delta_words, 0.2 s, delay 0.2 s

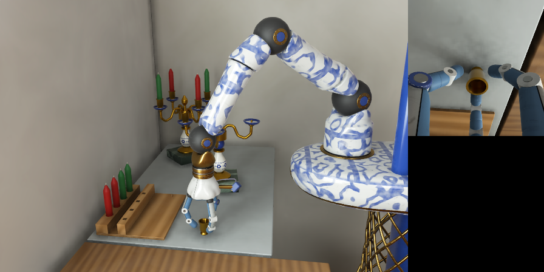R -15 563 943, 0 100 0, -57 0 -82, 42, tips 0 -29 146, 25 14 147, -25 15 146. Base. Camera 1395, -1 30 95, 100 3 0

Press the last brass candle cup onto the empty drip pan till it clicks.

R right 0 close 13t500507500i493496500m505496500 B500500500
